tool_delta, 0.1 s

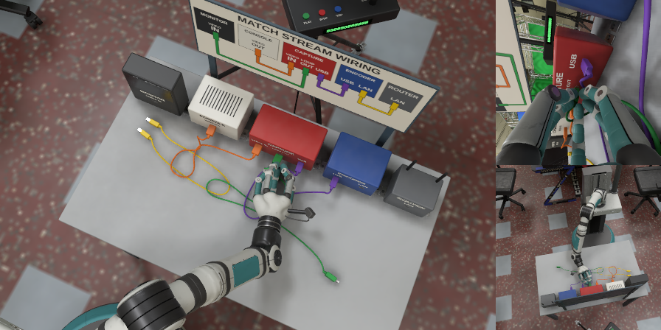R 80 1351 408, 17 21 96, -71 70 -3, 14, tips 0 -15 147, 15 -5 147, 8 12 147, -9 13 147, -15 -5 147. Base. Camera 1403, 0 95 30, 100 0 0

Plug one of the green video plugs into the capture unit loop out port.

R500501502502511500501t500500500i500500499m500500500r494492499l511510493 B500500500
